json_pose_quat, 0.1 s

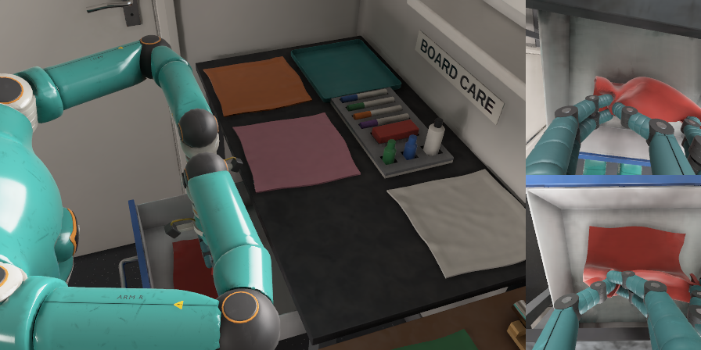R 413 -55 814, -1 1 -100, -5 100 1, 0, tips 0 -5 143, 12 -1 142, -12 9 146. L 428 72 812, -1 0 -100, 11 -99 0, 0, tips 0 6 143, 12 -9 146, -12 -7 145. Base. Camera 323 -682 1622, 21 70 -68, 95 -30 -1
{"right": {"position": [0.413, -0.055, 0.814], "rotation": [0.006, 0.023, -1.000, -0.003], "gripper": 0.000, "thumb": [0.000, -0.005, 0.143], "index": [0.012, -0.001, 0.142], "middle": [-0.012, 0.009, 0.146]}, "left": {"position": [0.428, 0.072, 0.812], "rotation": [0.002, -0.999, -0.054, 0.003], "gripper": 0.000, "thumb": [0.000, 0.006, 0.143], "index": [0.012, -0.009, 0.146], "middle": [-0.012, -0.007, 0.145]}, "base": [0.000, 0.000, 0.000]}

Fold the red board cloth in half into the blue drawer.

{"right": {"position": [0.419, -0.056, 0.808], "rotation": [0.005, 0.009, -1.000, -0.003], "thumb": [0.000, 0.010, 0.134], "index": [0.012, -0.006, 0.139], "middle": [-0.012, -0.008, 0.138]}, "left": {"position": [0.435, 0.072, 0.807], "rotation": [0.002, -0.999, -0.053, 0.003], "thumb": [0.000, -0.010, 0.134], "index": [0.012, 0.007, 0.138], "middle": [-0.012, 0.007, 0.138]}}
